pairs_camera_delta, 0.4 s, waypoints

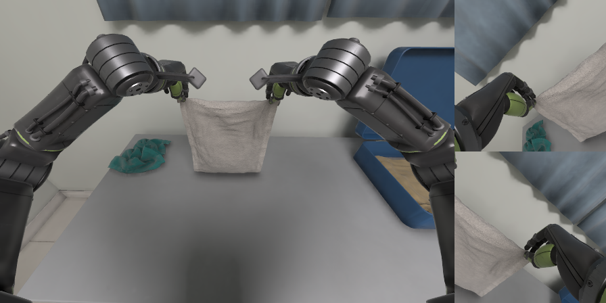R 124 -146 457, -2 34 94, -10 -94 33, 1, tips 16 43 123, 21 59 127, 3 58 125, -13 50 122, -28 52 109. L -124 -150 459, -1 34 94, -13 93 -34, 0, tips 16 -45 122, 20 -58 126, 4 -56 125, -12 -51 122, -27 -53 109. Base. Head 0 42. Camera 1342, 0 -74 -67

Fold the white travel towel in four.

R: position x=+0 y=+67 z=-1 rotation rx=-8.5 ry=+0.2 rz=-0.3 grip=-1 thumb thumb_x=+2 thumb_y=+24 thumb_z=-11 index index_x=-2 index_y=-18 index_z=-8 middle middle_x=+1 middle_y=-9 middle_z=-4 ring ring_x=+0 ring_y=+1 ring_z=+0 little little_x=+0 little_y=+0 little_z=+0 | L: position x=+0 y=+68 z=-2 rotation rx=-8.9 ry=+0.1 rz=-0.1 grip=+1 thumb thumb_x=+2 thumb_y=-19 thumb_z=-10 index index_x=-1 index_y=+16 index_z=-6 middle middle_x=+0 middle_y=+8 middle_z=-4 ring ring_x=+0 ring_y=+0 ring_z=+0 little little_x=+0 little_y=+0 little_z=+0 | base forward=-1 left=+0 turn_left=+0.0
